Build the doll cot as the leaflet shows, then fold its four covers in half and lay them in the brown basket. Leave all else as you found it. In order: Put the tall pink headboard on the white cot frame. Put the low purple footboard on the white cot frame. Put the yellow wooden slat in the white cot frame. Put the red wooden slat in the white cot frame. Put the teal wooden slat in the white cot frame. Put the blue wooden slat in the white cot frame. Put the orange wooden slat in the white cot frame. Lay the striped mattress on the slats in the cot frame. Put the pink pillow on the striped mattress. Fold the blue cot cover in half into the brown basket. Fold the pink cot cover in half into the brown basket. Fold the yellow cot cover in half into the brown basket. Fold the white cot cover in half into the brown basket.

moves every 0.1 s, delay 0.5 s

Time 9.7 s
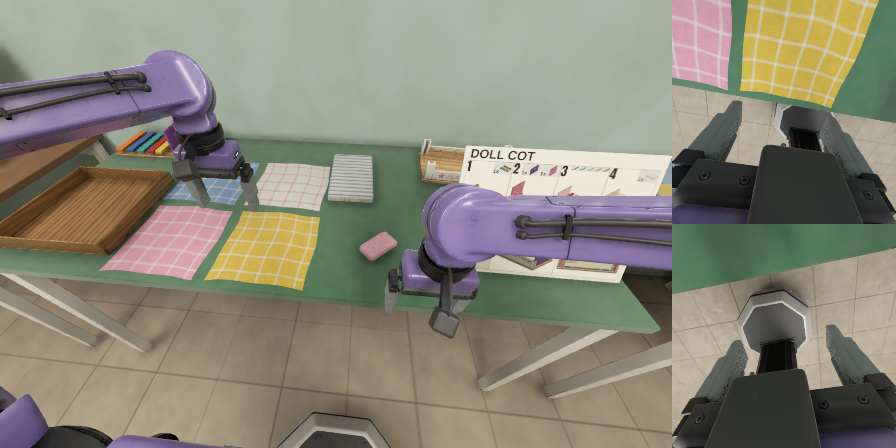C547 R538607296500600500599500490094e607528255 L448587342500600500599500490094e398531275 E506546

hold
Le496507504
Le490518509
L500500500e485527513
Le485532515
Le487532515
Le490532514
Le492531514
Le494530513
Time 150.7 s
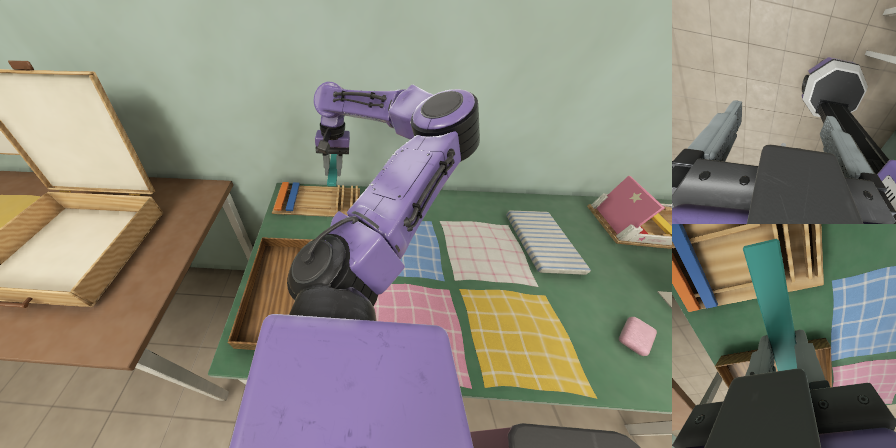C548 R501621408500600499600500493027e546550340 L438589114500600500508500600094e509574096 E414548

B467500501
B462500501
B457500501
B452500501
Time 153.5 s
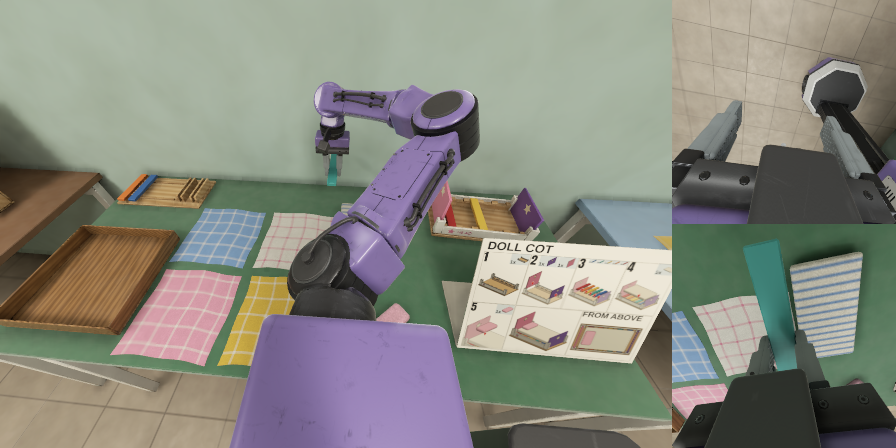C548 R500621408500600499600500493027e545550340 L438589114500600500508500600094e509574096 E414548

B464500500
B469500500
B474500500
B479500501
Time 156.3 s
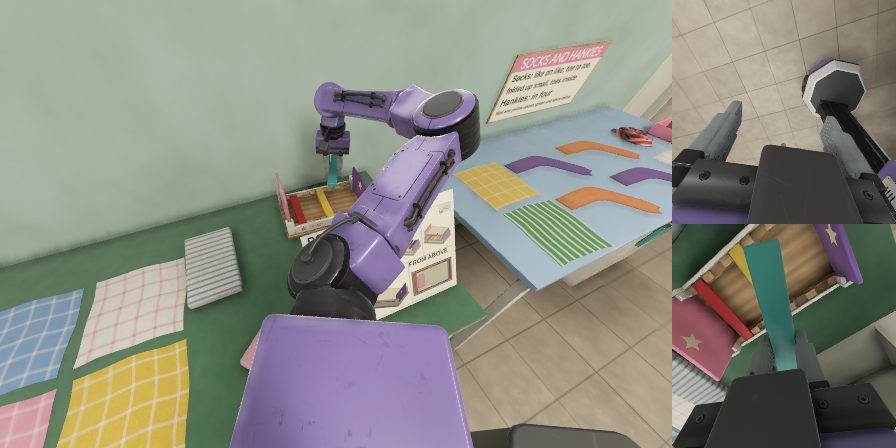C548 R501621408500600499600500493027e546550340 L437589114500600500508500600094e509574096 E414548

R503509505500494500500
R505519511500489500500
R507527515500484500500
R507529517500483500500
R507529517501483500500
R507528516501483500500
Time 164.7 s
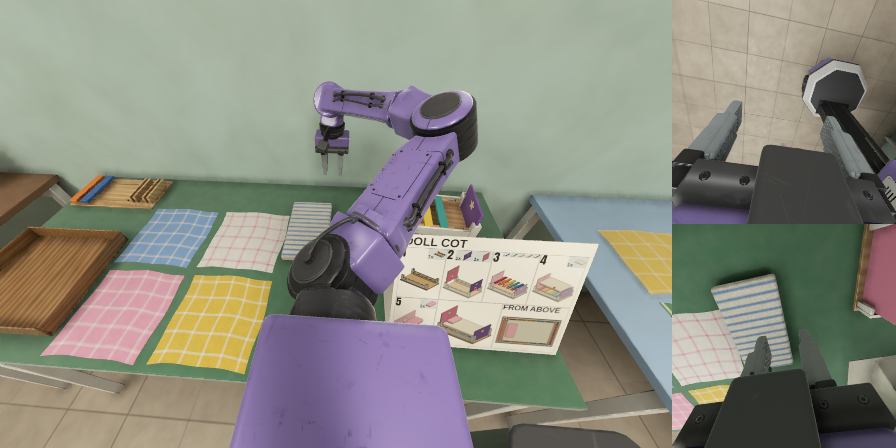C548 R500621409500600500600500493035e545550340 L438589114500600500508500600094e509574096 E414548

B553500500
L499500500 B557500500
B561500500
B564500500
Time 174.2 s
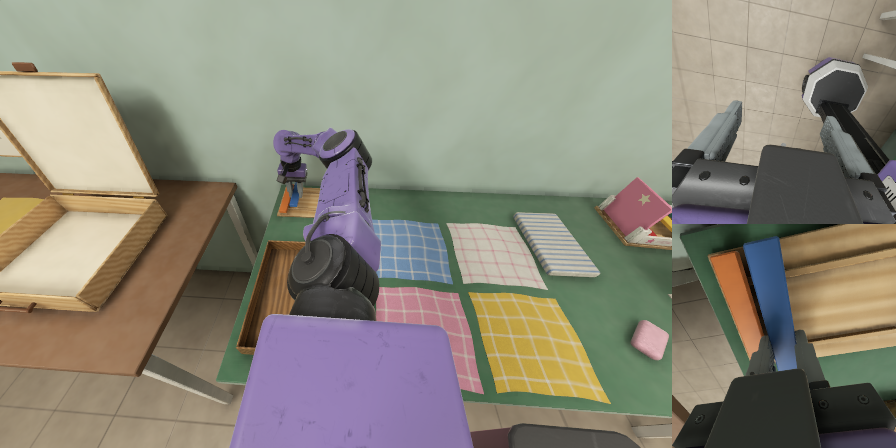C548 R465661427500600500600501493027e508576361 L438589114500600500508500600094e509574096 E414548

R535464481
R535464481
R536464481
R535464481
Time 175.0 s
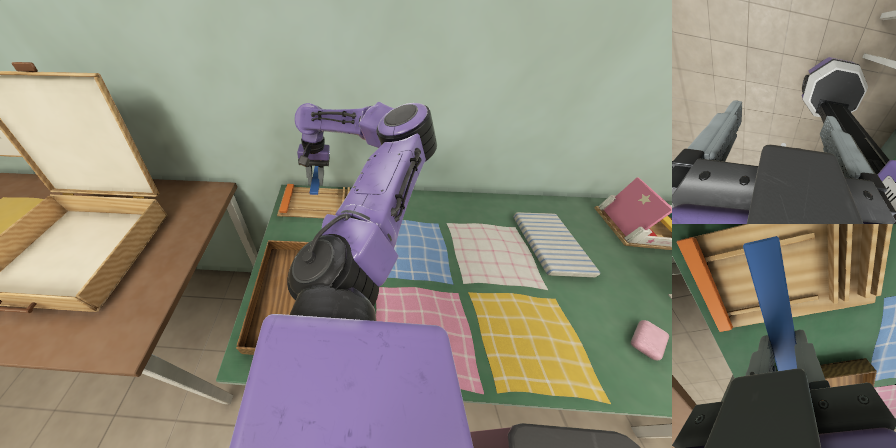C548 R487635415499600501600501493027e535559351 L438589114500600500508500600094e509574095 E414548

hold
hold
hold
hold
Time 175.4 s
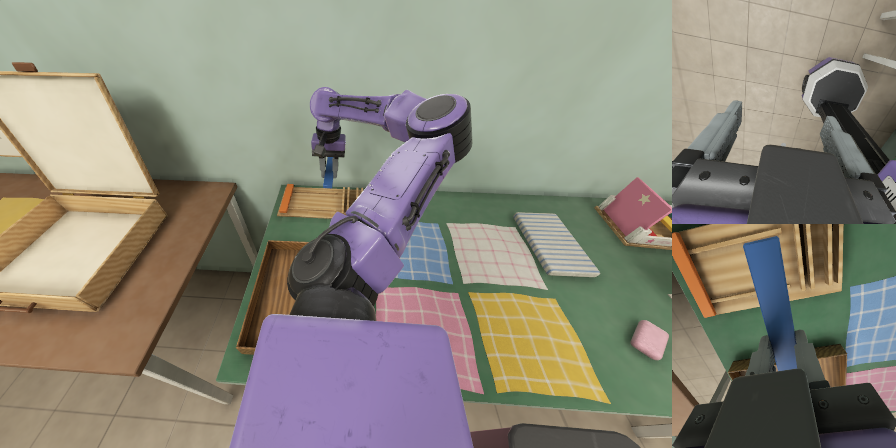C548 R497625410500600501600500493027e544552342 L438589114500600500508500600094e509574096 E414548

hold
R500500500 B496500500
B490500500
B484500500
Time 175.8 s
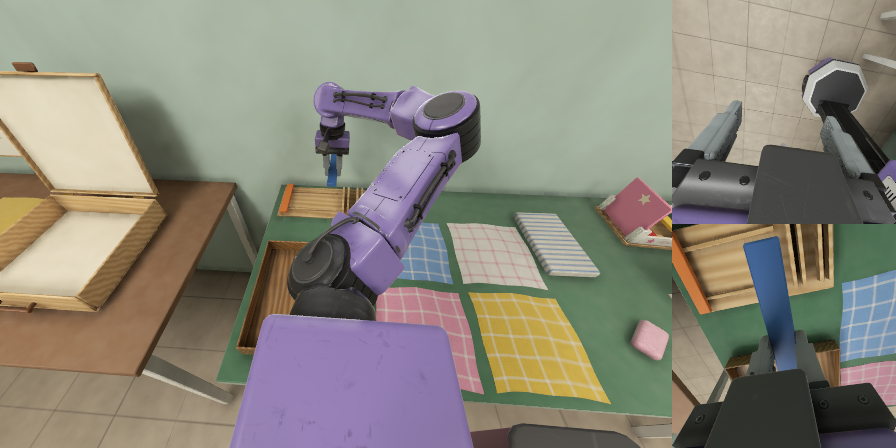C548 R501621408500600500600500492027e546550339 L438589114500600500508500600094e509574095 E414548

B478500500
B473500500
B468500499
B464500499
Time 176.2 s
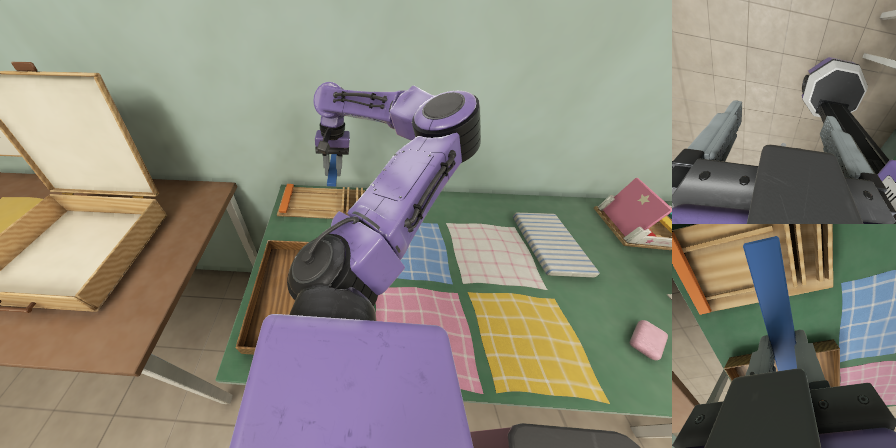C548 R501621408501600500600499492027e546550340 L438589114500600500508500600094e510574096 E414548

B459500500
B454500500
B450500500
B446500499
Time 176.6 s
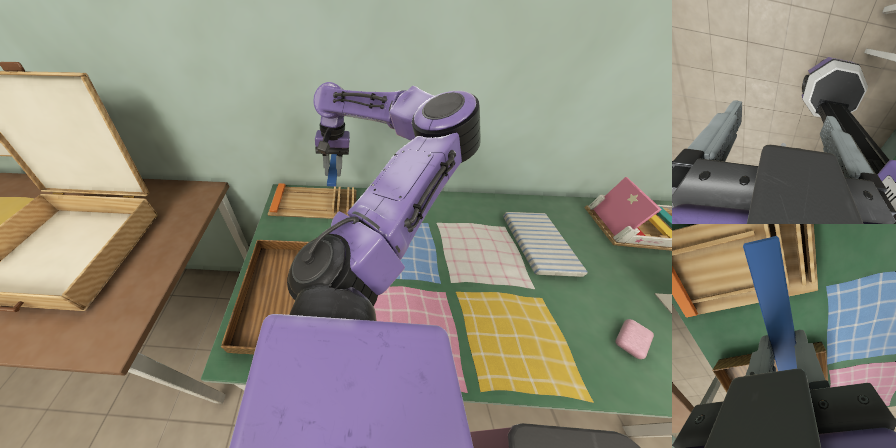C548 R500621408500600500600500492027e544550340 L438589114500600500508500600094e508574096 E414548

B442500499
B438500499
B435500500
B433500500
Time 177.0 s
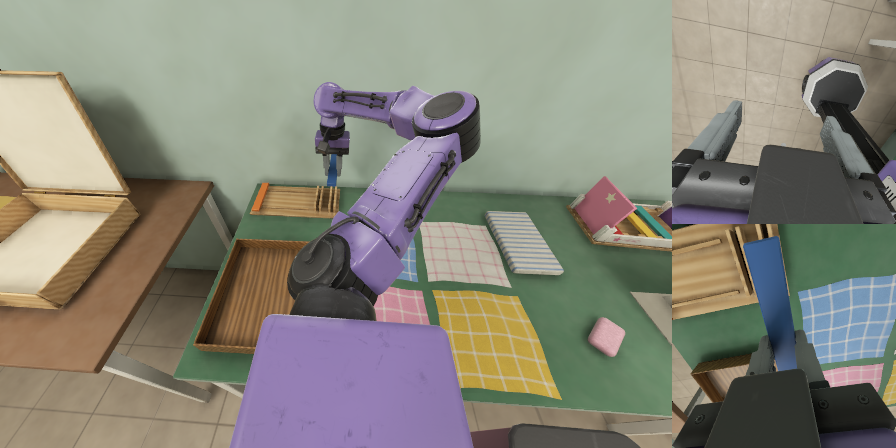C548 R501621408500600500600500492027e544550340 L438589114500600500508500600094e507574096 E414548

B431500499
B429500499
B427500499
B426500499
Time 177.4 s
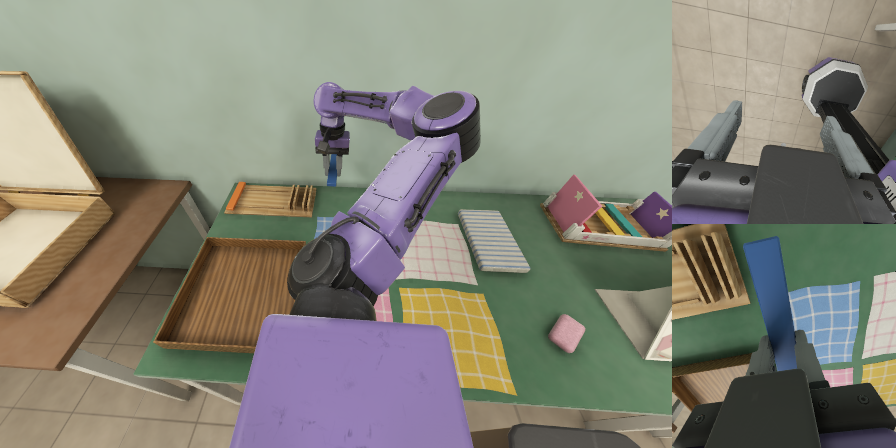C548 R501621408500600500600500492027e543550340 L438589114500600500508500600094e506574096 E414548

B425500499
B424500499
B424500500
B425500500
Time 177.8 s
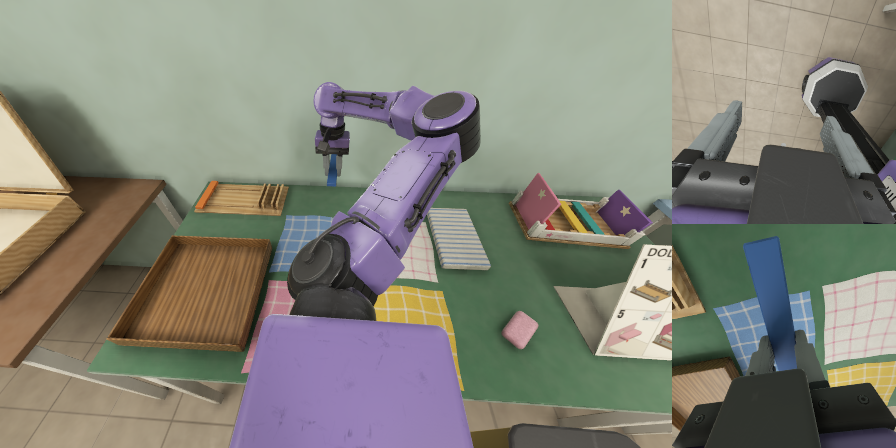C548 R501621408500600500600500492027e542550340 L438589114500600500508500600094e506574096 E414548

B426500499
B427500499
B428500499
B430500499
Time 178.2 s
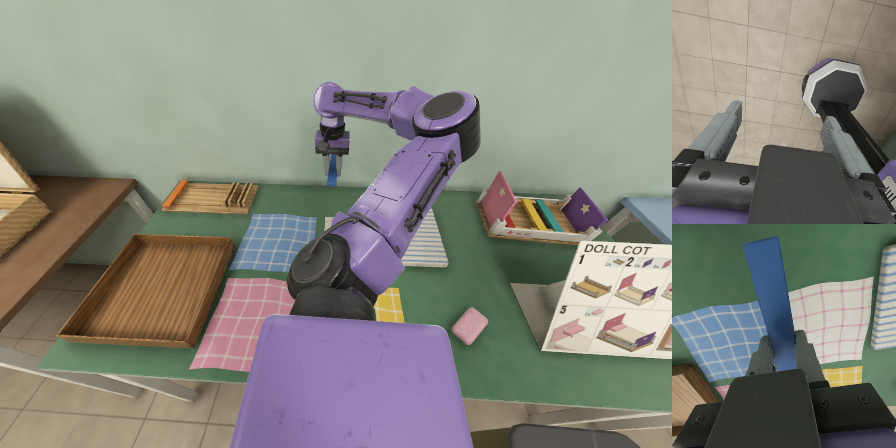C548 R500621408500600500600500492027e546550340 L438589114500600500508500600094e509574096 E414548

B433500499
B436500500
B439500500
B442500499
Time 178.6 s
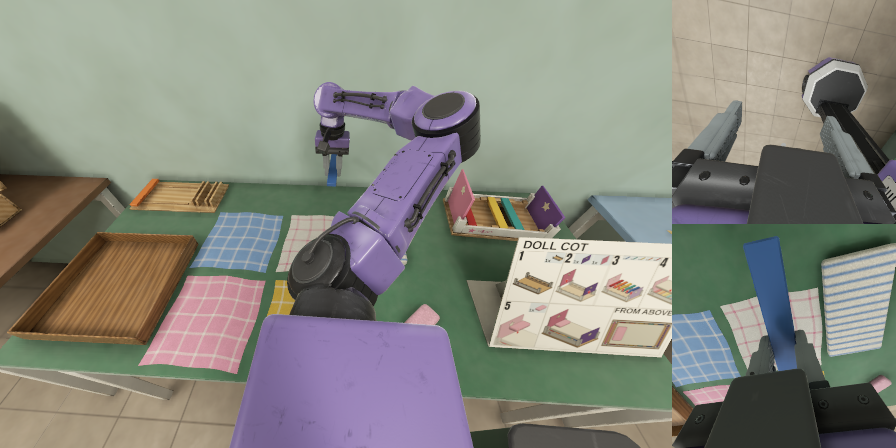C548 R500621408500600500600500492027e542550340 L438589114500600500508500600094e505574096 E414548

B445500499
B449500500
B454500500
B459500500
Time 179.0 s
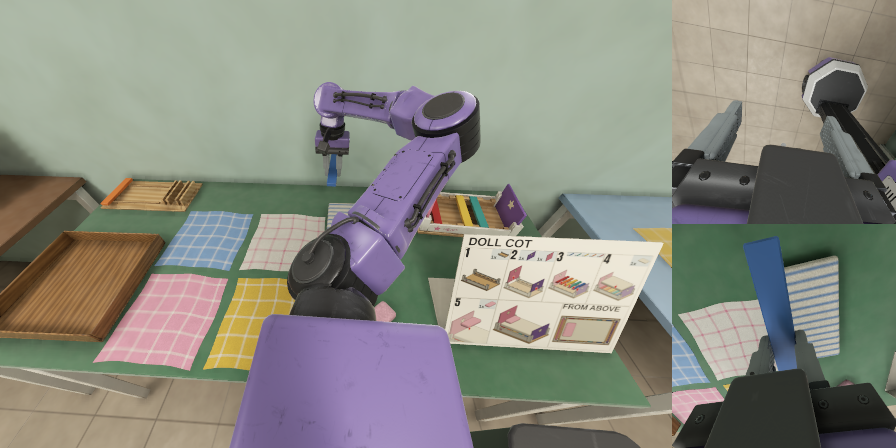C548 R500621408500600500600500492027e542550340 L438589114500600500508500600094e506574096 E414548

B463500499
B468500499
B473500500
B479500500
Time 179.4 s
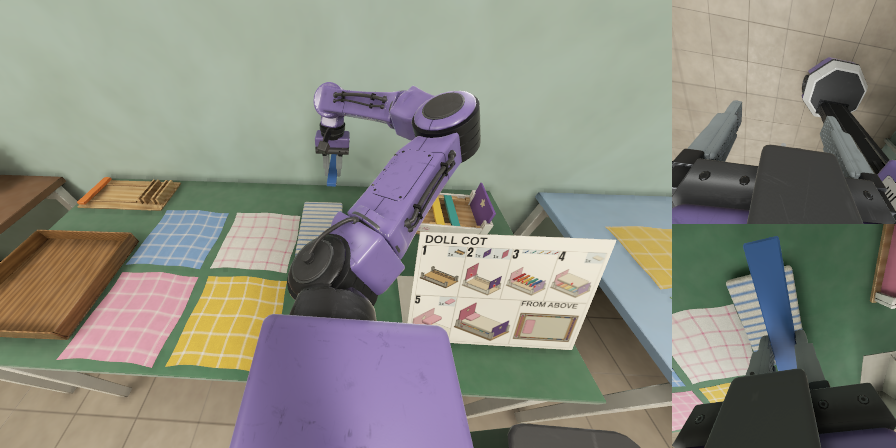C548 R500621408500600500600500492027e543550340 L437589114500600500508500600094e506574096 E414548

B484500500
B490500500
B495500500
B499500495
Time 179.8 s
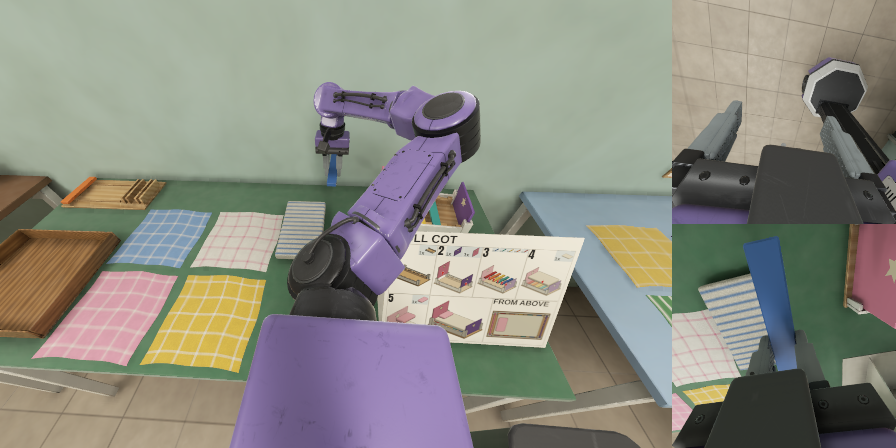C548 R500621408500600500600500492027e544550340 L438589114500600500508500600094e507574096 E414548

B500500484
B500500469
R502500500 L500500501 B500500455
B500500443
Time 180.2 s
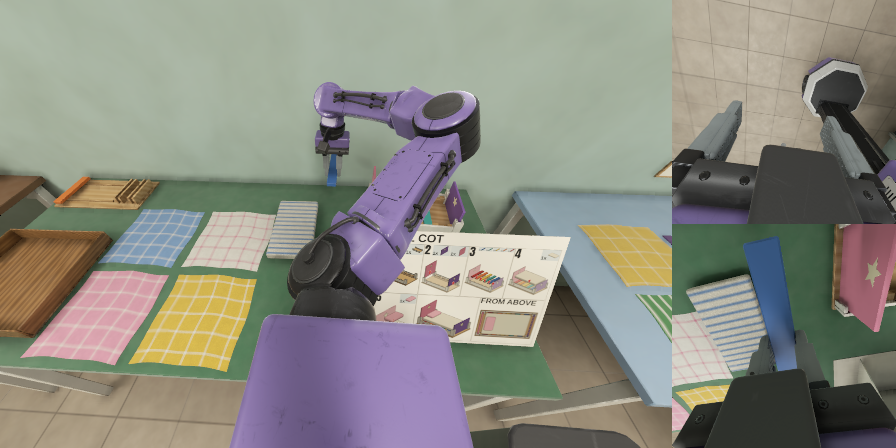C548 R500621408500600500600500492027e545550340 L438589114500600500508500600094e509574096 E414548

R502500500 L499500501 B500500434
R501500500 B500500429
B500500427
B500500427
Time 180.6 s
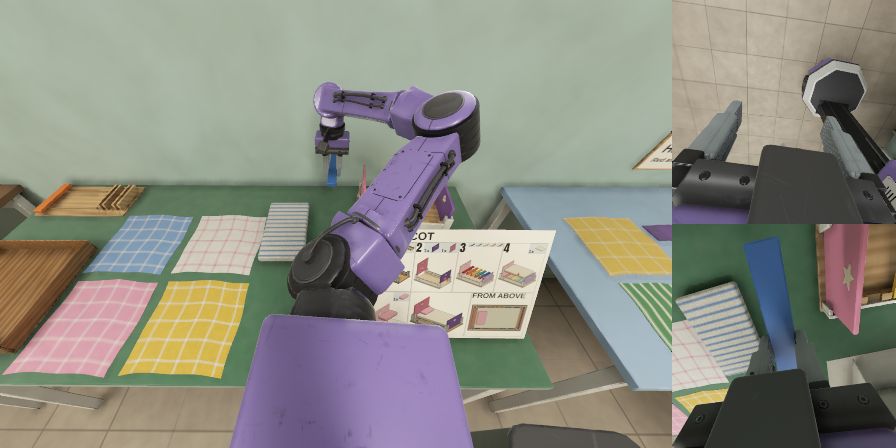C548 R501621408501600500600499492027e544550340 L438589114500600500508500600094e512574096 E414548

B500500430
B500500437
B500500448
B500500460
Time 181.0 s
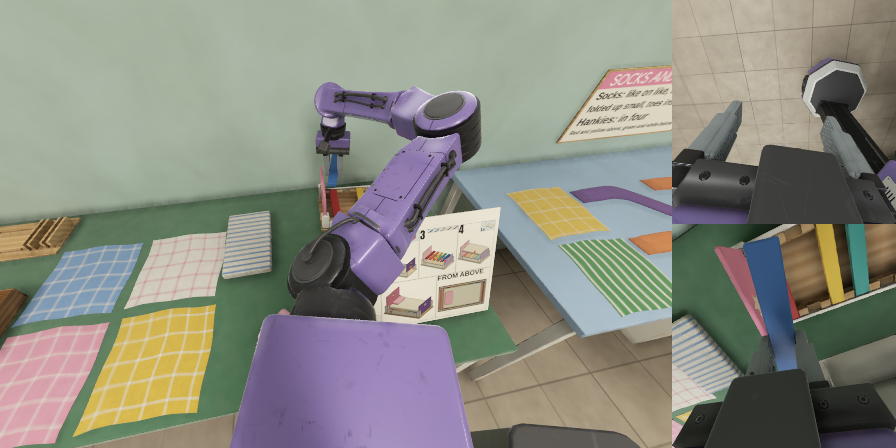C548 R501621408500600500600500492027e543550340 L437589114500600500508500600094e513574095 E414548

R499499500 B500500474
L501500499 B500500488
R498500500
R498500499 L501500499
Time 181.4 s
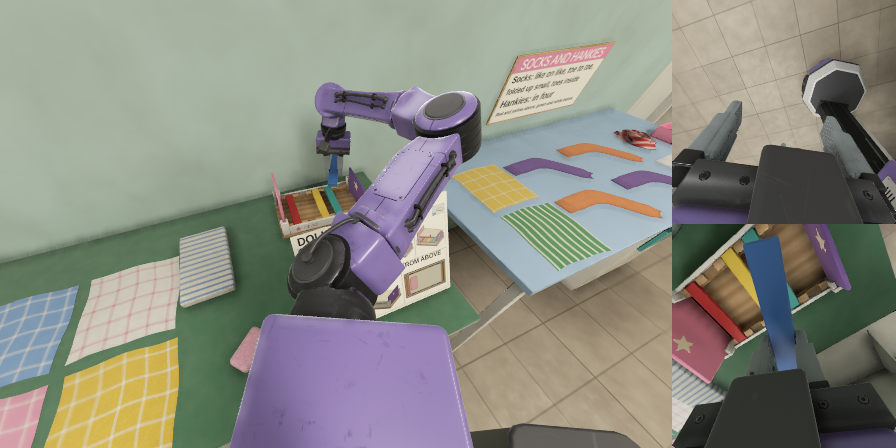C548 R501622408500600500600500492027e544550340 L437589114500600500508500600094e511574095 E414548

hold
hold
hold
R498509506500493500500
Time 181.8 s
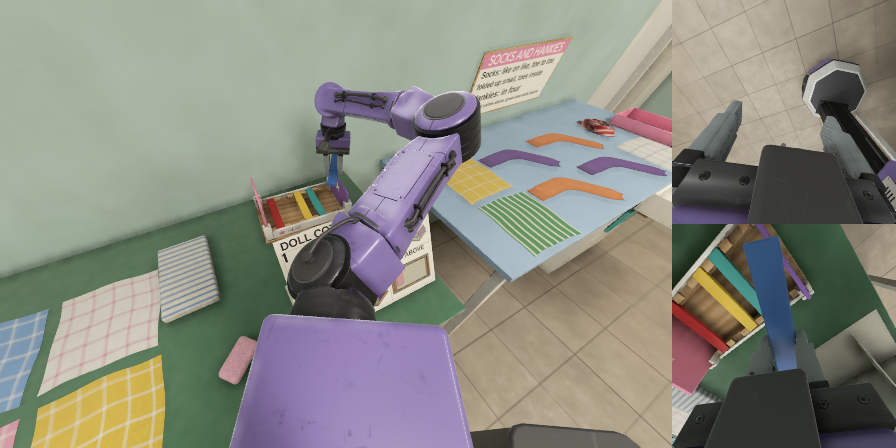C548 R501621408500600500600500492027e546550339 L437589114500600500508500600094e509574095 E414548

R497519513500487500500
R496526518500482500500
R495528520500480500500
R495528520501480500500
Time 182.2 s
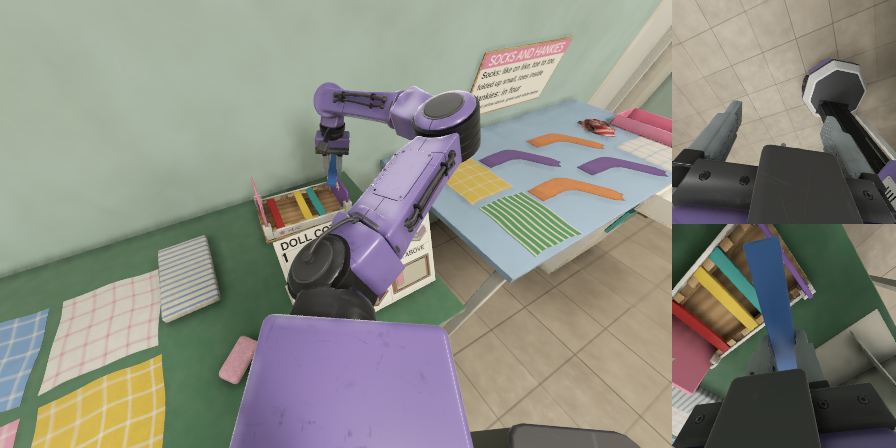C548 R500621408500600500600500492027e546550340 L438589114500600500508500600094e509574096 E414548

R495528520501480500500
R496528519501480500500
R496528518501481500500
R497530513501486500500
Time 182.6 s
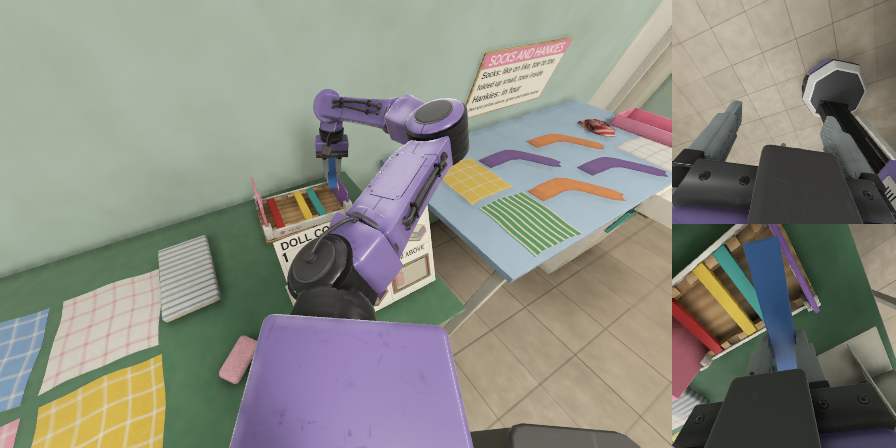C548 R500626412500600500600500504027e544554343 L438589114500600500508500600094e509574096 E414548

R498532507
R500533502
R501532500
R500532500500500500500e494513505
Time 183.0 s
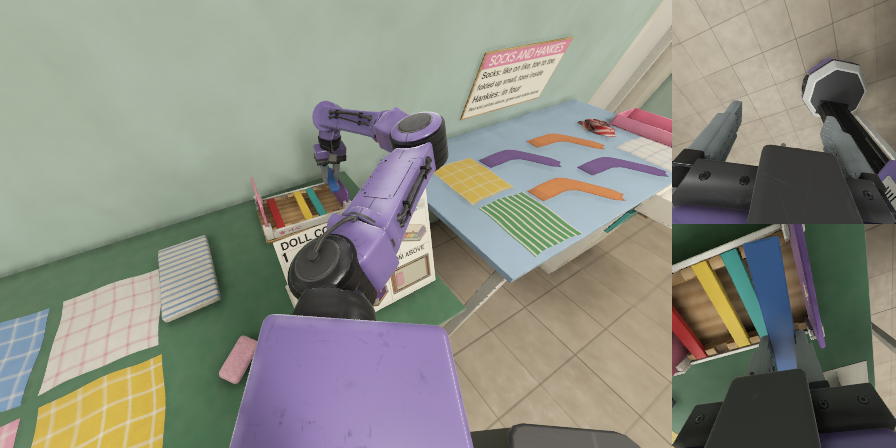C548 R498637419500600499595500531027e540561349 L438589114500600500508500600094e509574096 E414548

R500531500
R500522500
R500511500
hold
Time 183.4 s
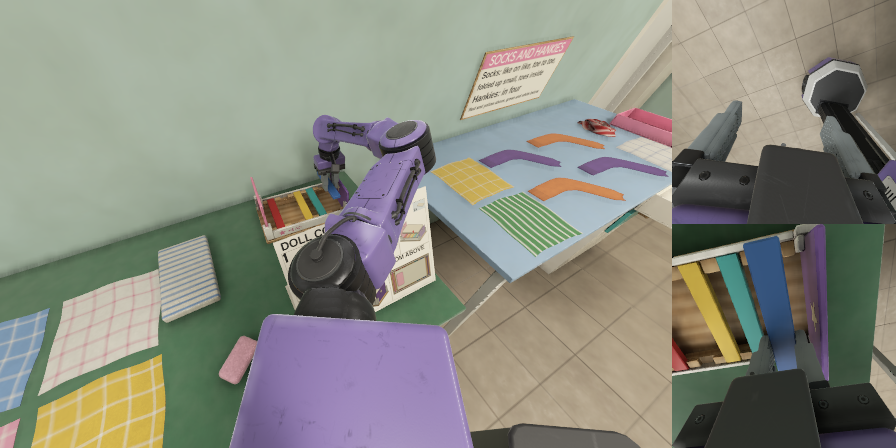C548 R498649422500600500592500540027e537567352 L438589114500600500508500600094e509574095 E414548

hold
hold
hold
hold
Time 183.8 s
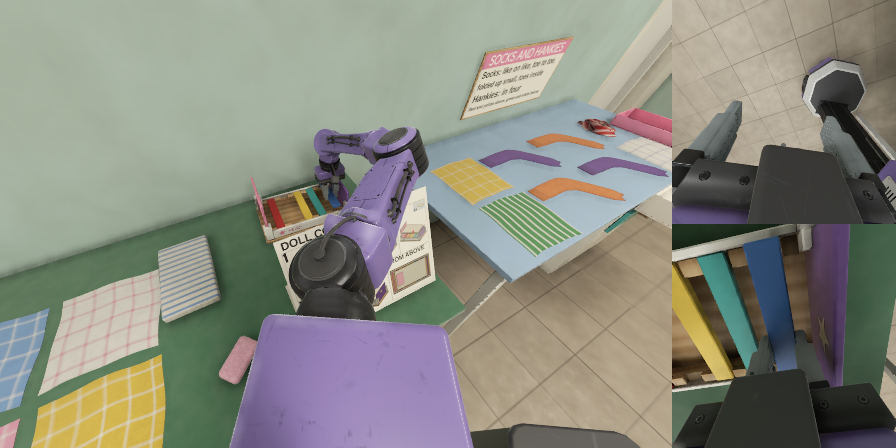C548 R498658422500600500592500540027e534571353 L438589114500600500508500600094e509574095 E414548

hold
R501500500
hold
hold
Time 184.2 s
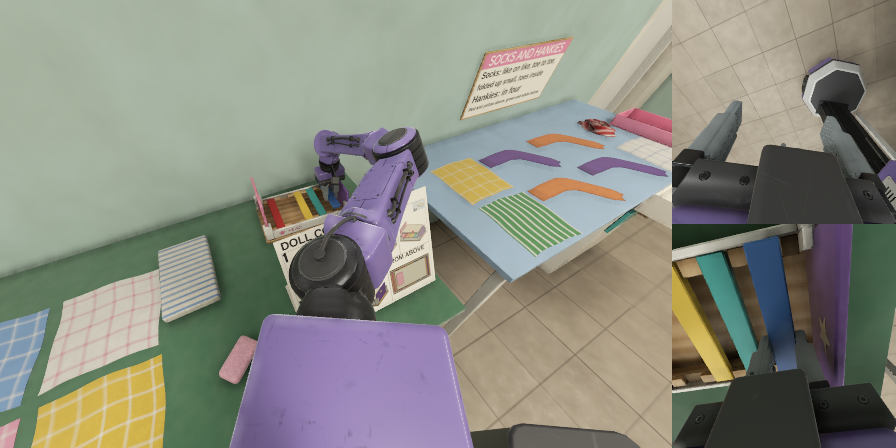C548 R497658422500600500592500540027e534571354 L438589114500600500508500600094e509574096 E414548

hold
R500502500
R499504501
R499507501
R499509501
R500510500
R500510500
R500509500
